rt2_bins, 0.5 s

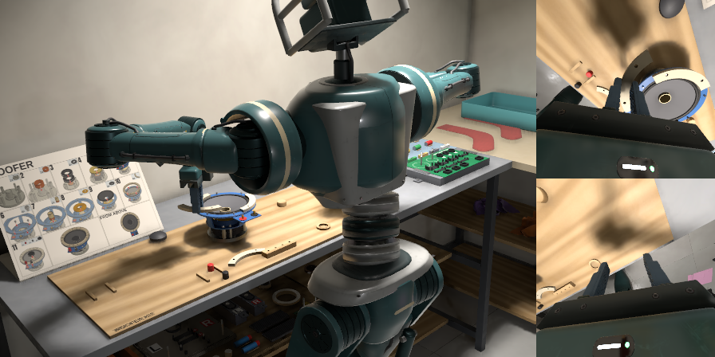R 316 -322 155, 0 -1 -100, -32 -95 1, 60. L 427 135 141, 1 1 -100, 65 -76 0, 16. Base. Camera -864 908 776, 74 -58 -36, -63 -77 -6

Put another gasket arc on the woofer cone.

0 128 128 128 128 128 128 117 121 87 120 127 128 140 254 128 128 128
